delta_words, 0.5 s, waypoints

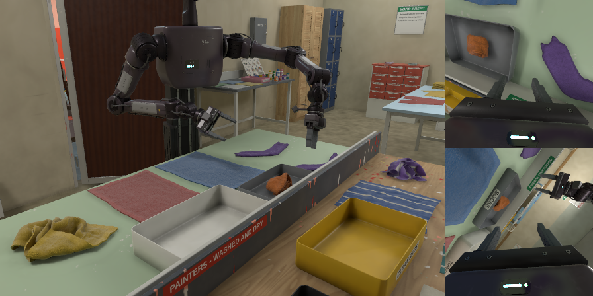R 22 364 1341, 83 28 -48, 51 -73 46, 80. L 364 426 1327, -13 93 -33, 53 35 77, 56. Base. Camera 562, 0 31 95, 100 0 0

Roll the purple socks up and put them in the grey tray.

R down 1 tipnear 48 ccw 16 tipleft 28 L right 58 down 2 away 68 tipaway 3 ccw 2 tipright 3
